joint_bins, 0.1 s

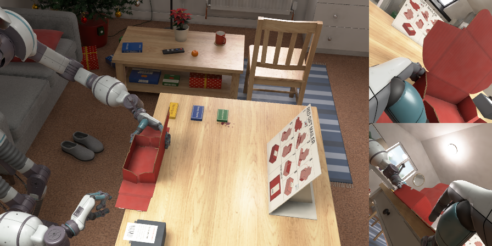R joints 16 20 13 100 113 -66 -101, 585 -247 772, 57 62 -53, 14 57 81, 19, tips 21 31 153, 23 86 154, 9 54 93. L joints 39 42 -32 100 99 -24 20, 694 100 814, 2 -95 -30, -100 -2 1, 119, tips 19 21 146, 32 -142 146, 7 -139 151. Torso joints 450. Base. Camera 1029 -1320 2161, -9 76 -64, 99 14 2

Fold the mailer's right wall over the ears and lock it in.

133 120 131 114 136 121 111 41 128 128 128 128 128 128 128 128 128 128 128 128 128 128 128 128 255 127 128 129 128 128 128 127 129 128 128 128 128 128
